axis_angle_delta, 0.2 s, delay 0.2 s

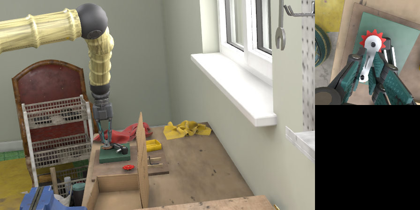R 746 1 98, 0 -1 -100, 88 -48 1, 16. Base. Camera -84 -1774 720, 51 82 -25, 83 -54 -9

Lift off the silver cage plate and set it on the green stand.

position: 0.0 0.0 -0.5; rotation: -0.37 -0.53 -0.76 0.1
base: 0.0 0.0 0.0
